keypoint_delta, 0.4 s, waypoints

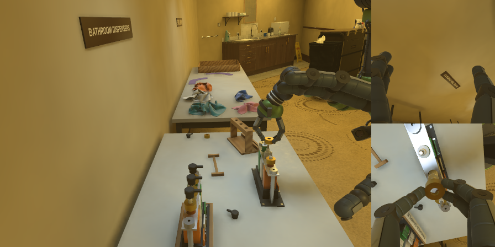R 287 435 888, 0 100 0, 94 0 -35, 24, tips 0 -20 144, 12 21 146, -12 21 146. L 139 132 259, -98 8 -19, 19 73 -66, 126, tips 0 75 145, 12 -74 147, -12 -74 147. Base. Camera 653, -2 37 93, 100 7 0

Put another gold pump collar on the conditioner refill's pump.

R495509505519501487491500497t500510497i500490497m500491497 L500500500501500500500500500 B500500500
